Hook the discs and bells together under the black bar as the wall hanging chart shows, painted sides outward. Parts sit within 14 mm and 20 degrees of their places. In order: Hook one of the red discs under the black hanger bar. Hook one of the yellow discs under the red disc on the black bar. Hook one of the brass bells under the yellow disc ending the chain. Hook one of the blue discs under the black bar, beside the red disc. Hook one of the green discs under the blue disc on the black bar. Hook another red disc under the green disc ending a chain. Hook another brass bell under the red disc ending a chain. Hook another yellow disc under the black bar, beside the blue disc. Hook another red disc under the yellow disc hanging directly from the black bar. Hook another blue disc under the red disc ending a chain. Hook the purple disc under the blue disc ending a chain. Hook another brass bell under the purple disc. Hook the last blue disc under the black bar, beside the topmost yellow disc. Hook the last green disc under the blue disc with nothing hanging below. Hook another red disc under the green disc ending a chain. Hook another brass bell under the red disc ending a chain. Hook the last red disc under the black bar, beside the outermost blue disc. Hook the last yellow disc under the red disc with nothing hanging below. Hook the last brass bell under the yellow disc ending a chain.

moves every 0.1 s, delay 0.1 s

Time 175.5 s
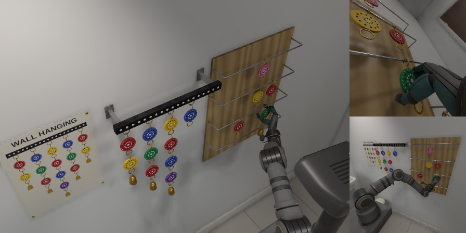C544 R608784558444501583563436543037t513512605i518565606m503559606e594752456

Rt500505499i500495499m500503499
R500497499
R501493499
R503491496
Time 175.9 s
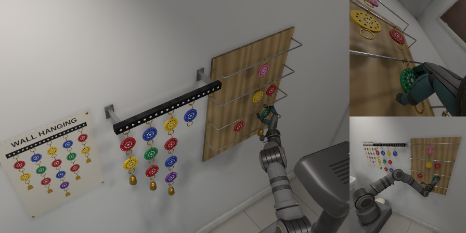C544 R608784558444501583563436543036t513514604i518564605m503561605e594752456

R507492490
R512494482
R517497474
R518497465
